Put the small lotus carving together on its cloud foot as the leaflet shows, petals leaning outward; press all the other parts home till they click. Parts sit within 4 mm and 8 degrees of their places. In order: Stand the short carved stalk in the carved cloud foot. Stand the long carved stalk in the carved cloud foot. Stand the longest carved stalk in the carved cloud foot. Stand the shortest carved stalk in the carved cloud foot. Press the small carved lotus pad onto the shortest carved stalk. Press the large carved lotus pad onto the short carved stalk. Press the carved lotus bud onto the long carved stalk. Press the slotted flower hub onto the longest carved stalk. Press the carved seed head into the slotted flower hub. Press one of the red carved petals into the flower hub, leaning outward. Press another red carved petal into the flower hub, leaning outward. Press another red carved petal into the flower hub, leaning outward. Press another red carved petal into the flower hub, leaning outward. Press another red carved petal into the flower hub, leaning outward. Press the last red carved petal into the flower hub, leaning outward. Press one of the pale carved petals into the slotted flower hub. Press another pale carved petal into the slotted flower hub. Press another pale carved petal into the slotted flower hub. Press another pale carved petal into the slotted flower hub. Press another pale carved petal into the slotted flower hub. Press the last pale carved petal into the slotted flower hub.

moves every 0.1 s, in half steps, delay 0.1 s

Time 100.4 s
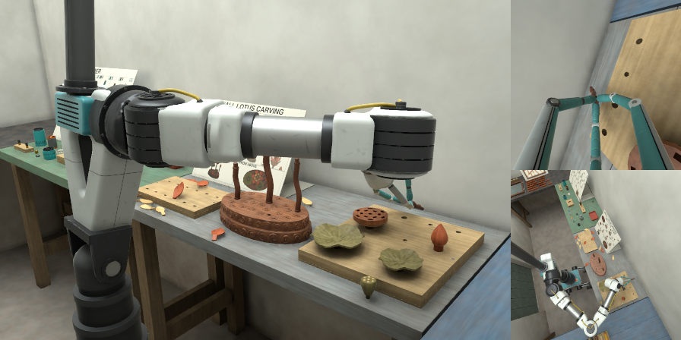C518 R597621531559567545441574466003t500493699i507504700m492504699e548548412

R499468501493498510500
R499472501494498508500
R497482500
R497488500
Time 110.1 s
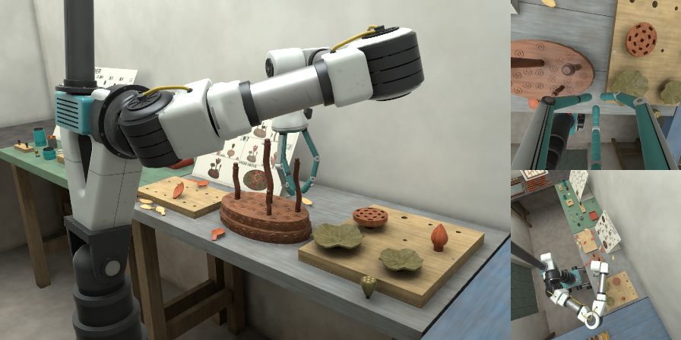C518 R523603507507600494532493406019t500485699i514508700m486508699e548524428

R613526390511564503500
R613528390508562503500
R612528388508562503500
R613528390507564505500
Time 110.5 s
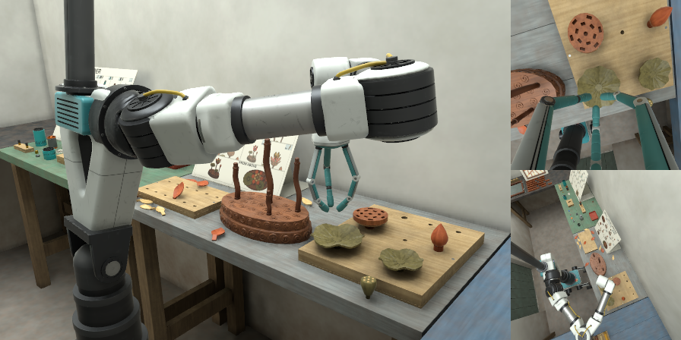C518 R542608489503600500497500400020t500484699i514508700m486508699e542533401

R612528388508564506500
R606526397507560507500
R596526406505552506500
R571526429504540504500
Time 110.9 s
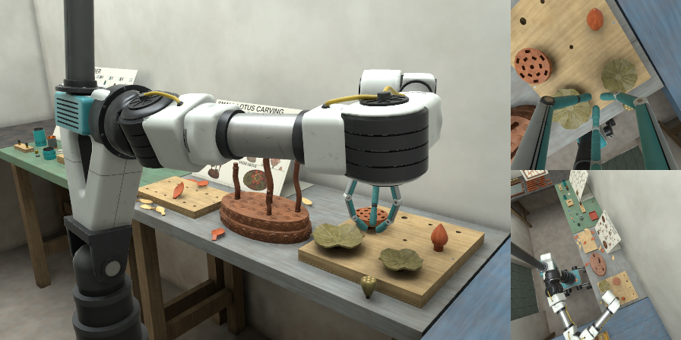C518 R560612472499600504462503408020t500484699i514508700m486508699e534541384

R547524454501528501500
R524520475
R510514490
hold
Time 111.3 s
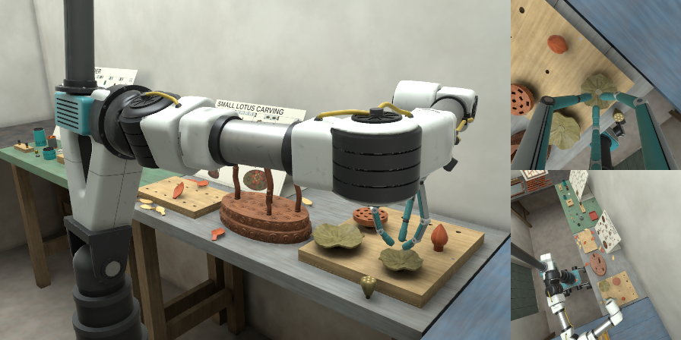C518 R570617462498600506445504417020t500484699i514508700m486508699e530544379

R497502500
hold
hold
hold
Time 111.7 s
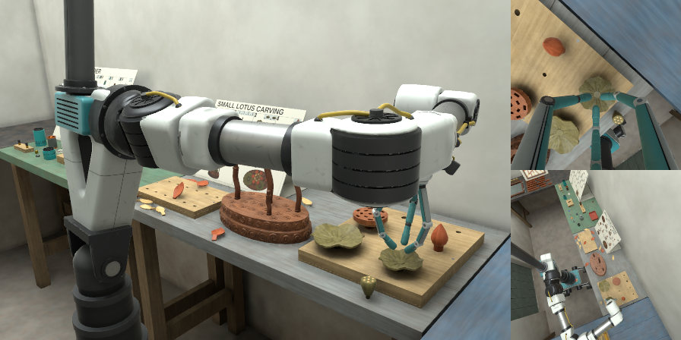C518 R570618462498600506444504417020t500484699i514508700m486508699e530544379

Rt500497500i503501499m497501500
Rt500491500i508504499m492504500
Rt500486500i512507500m488507501
Rt500484500i514509500m486509500
Rt500484500i515509500m485509500
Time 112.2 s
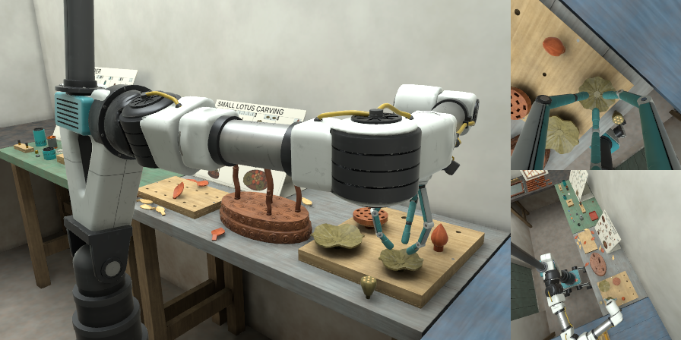C518 R570618462498600506444504417037t500474699i522512699m479512699e530544379

Rt500483500i515509500m485509500
Rt500483500i515509500m485509500
Rt500485500i513507500m487507500
hold
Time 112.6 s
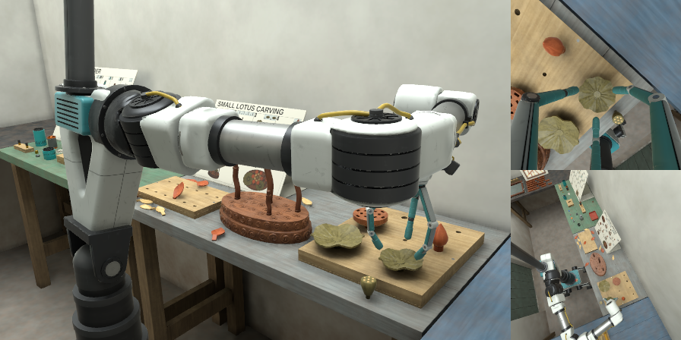C518 R570618462498600506444504417081t500452699i541524699m460524700e530544379

Ri504502500m496502500
hold
R497500500
hold
R497502500
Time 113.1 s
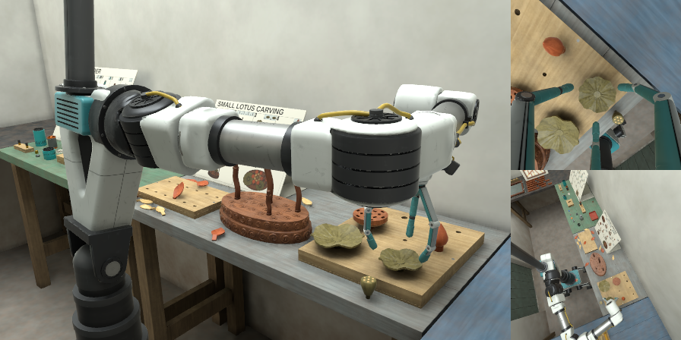C518 R570618462498600506444504417099t500443699i549528699m452528699e530544379

R497502500
R497502500
R497504500
R496506501
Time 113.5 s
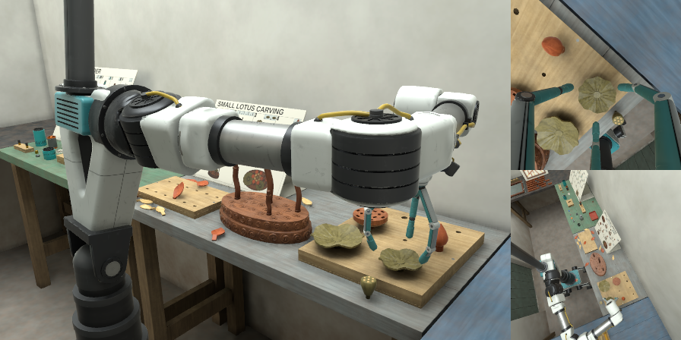C518 R570619462498600506444504417099t500443699i549528699m452528699e530545379

R494510500
R494516500501500499500
R494522500
R496524501
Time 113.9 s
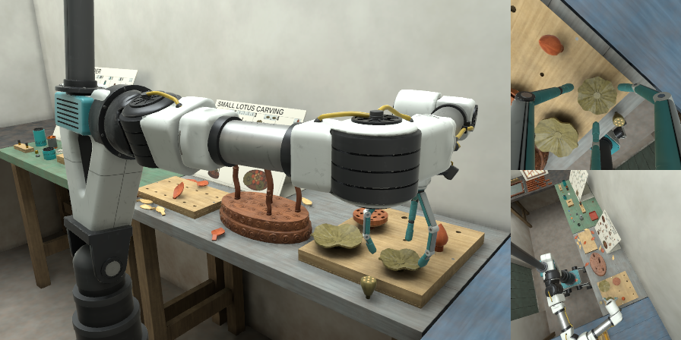C518 R570621462498600506444504417099t500443699i549528699m452528699e530545378

R499522501
R499518501
R497512500
hold
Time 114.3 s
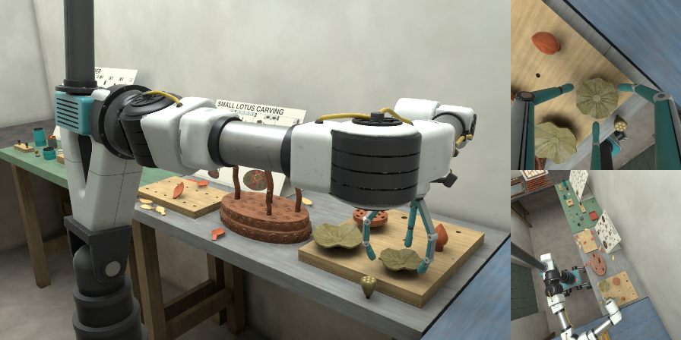C518 R570625462499600506444504417099t500443699i549528699m452528699e530545378

R497502500
hold
hold
hold
Rt500503500i497499500m502499500
